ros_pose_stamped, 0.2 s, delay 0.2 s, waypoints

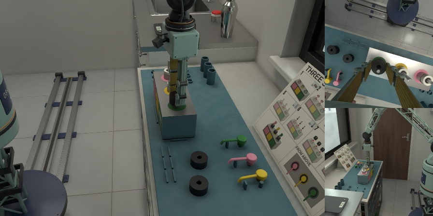R 731 -295 165, 0 -1 -100, 5 100 -1, 54. Base. Camera 413 -1088 716, 26 77 -58, 95 -31 0
pose: {position: {x: 0.7305, y: -0.2952, z: 0.1653}, orientation: {x: -0.023, y: -1.000, z: 0.003, w: 0.002}}
gripper: {position: 0.0541}
base: {forward: 0.0000, left: 0.0000, turn_left: 0.000}

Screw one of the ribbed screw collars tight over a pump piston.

pose: {position: {x: 0.7305, y: -0.2945, z: 0.1652}, orientation: {x: -0.057, y: -0.998, z: 0.004, w: 0.001}}
gripper: {position: 0.0492}
base: {forward: 0.0001, left: 0.0005, turn_left: 0.000}
